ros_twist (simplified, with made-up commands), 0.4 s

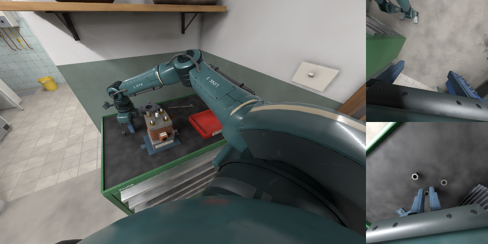R 573 -196 27, 0 0 -100, 77 -64 0, 14. L 351 416 275, 0 0 -100, 0 100 0, 110. Base. Head -46 42. Camera 88 -60 464, 52 -53 -67, -72 -70 0

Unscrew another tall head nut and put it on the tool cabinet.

right_twist: {linear: {x: -0.002, y: 0.000, z: -0.014}, angular: {x: 0.00, y: 0.00, z: 0.00}}
right_gripper: {position: 0.008}
left_twist: {linear: {x: 0.000, y: 0.000, z: 0.000}, angular: {x: 0.00, y: 0.00, z: 0.00}}
left_gripper: {position: 0.110}
cmd_vel: {linear: {x: 0.000, y: 0.000}, angular: {z: 0.000}}
head: {pan: 0.00, tilt: 0.00}
